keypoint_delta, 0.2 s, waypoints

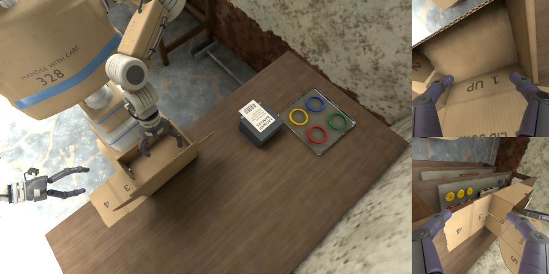R -443 701 117, 71 63 31, 43 -74 52, 91, tips 0 -56 146, 0 51 147. L -166 667 216, 5 96 -27, 95 4 31, 92, tips 0 56 146, 0 -53 147. Base. Camera 1585, -3 93 36, 100 3 0

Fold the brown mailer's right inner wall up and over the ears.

R482534498525475522503488490t500507500i500488500 L498519496486498493516500506t500493500i500511497 B500500500
